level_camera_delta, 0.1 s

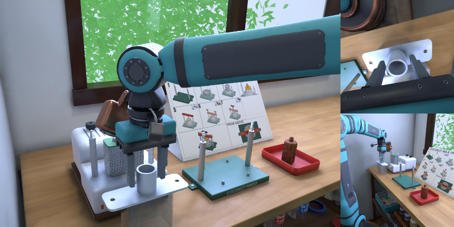R -43 308 502, 0 100 0, -87 0 -49, 58. Camera 1265, 1 32 95, 100 -2 0

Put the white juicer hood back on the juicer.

R500510500
